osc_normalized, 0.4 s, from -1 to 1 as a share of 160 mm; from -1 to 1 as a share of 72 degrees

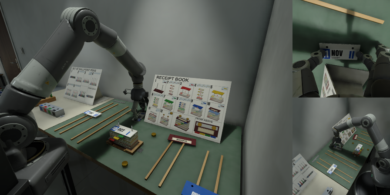R 557 -322 27, 1 0 -100, 95 -30 1, 92, tips 0 -60 176, 30 105 172, 0 56 178, -30 104 172. Base. Camera -286 -436 449, 93 7 -35, 7 -100 -3

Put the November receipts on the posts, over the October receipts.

[-0.005, 0.001, 0.021, 0.000, 0.000, 0.000, -0.02, 0.000, 0.000, 0.000, 0.000, 0.007, -0.008, 0.000, 0.000, 0.000, 0.000, -0.012, 0.008, 0.000, 0.000, 0.000]
